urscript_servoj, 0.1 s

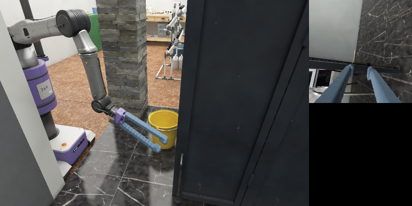R joints 15 74 100 -8 -55 -93, 1021 -217 525, 87 -12 -47, -48 0 -88, 55. Torso joints 10. Camera 1155 -990 1240, -19 85 -50, 98 21 0
servoj([0.2607, 1.2900, 1.7369, -0.1344, -0.9659, -1.6188])
rq_move(182)
set_torso([0.010])

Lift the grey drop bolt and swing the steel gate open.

servoj([0.2998, 1.3384, 1.7052, -0.1143, -1.0865, -1.6308])
